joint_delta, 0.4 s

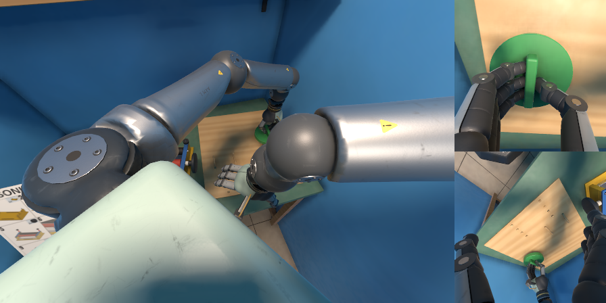R joints 114 -6 -94 126 -66 1 120, 285 130 1070, 12 22 -97, -27 95 18, 126, tips 0 -85 139, 23 83 142, 0 83 141, -23 83 141. L joints 89 17 -125 43 -63 24 84, 685 276 881, 0 0 -100, -79 62 0, 7, tips 0 13 144, 23 -12 146, 0 -12 146, -23 -12 146. Torso joints 802. Base. Head 41 54. Camera 112 49 1518, 43 38 -82, 66 -75 0

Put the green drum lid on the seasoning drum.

R500500500500500500500500t500500500i500500500m500500500r500500500 L493636606560559505533493t500463473i500523489m500521490r500522489 B500500500
